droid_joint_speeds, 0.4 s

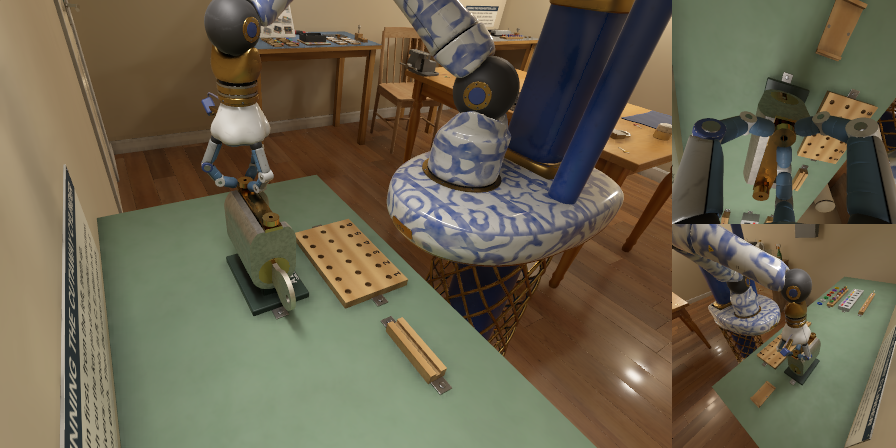R joints 62 46 68 108 -50 62 -140, 484 -98 175, -1 -1 -100, -98 22 0, 26, tips 0 -20 133, 19 11 132, -18 10 133. Torso joints 575. Base. Camera 650 477 514, -43 -69 -58, -87 49 7

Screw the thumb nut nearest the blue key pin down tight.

[0.04, 0.07, 0.08, 0.00, -0.08, 0.06, -0.30, 0.86, 0.000, 0.000, 0.000, -0.008, -0.004, 0.000, 0.002, -0.003, -0.003, 0.000, 0.000, 0.000, 0.000]
